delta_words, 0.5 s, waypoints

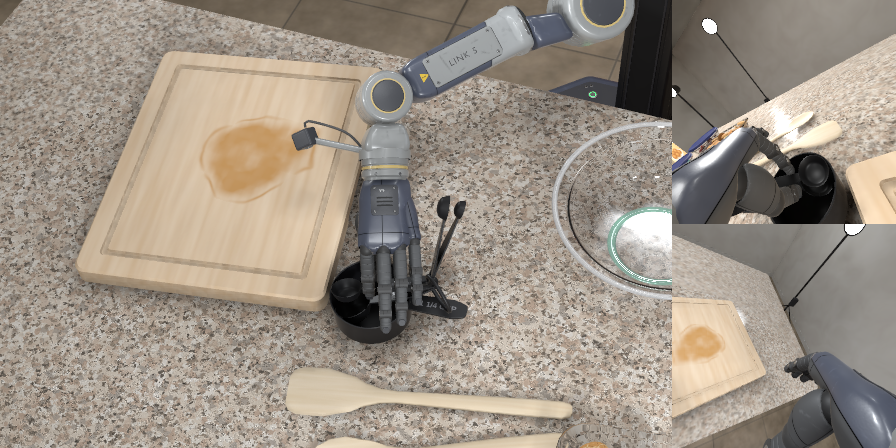R -179 918 1337, 0 100 0, -93 0 -36, 96, tips 15 -12 123, 21 106 124, 4 106 125, -13 107 122, -28 104 102. L -79 1200 804, -8 95 -32, -3 31 95, 53, tips 20 -30 126, 22 -57 126, 4 -139 114, -15 -134 108, -35 -118 91. Camera 1264, -9 80 60, 99 11 0

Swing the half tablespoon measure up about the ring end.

R right 0 tipaway 0 L left 1 up 7 away 2 tipright 1 close 15t500496499i500504499m500500500r500500500l500500500
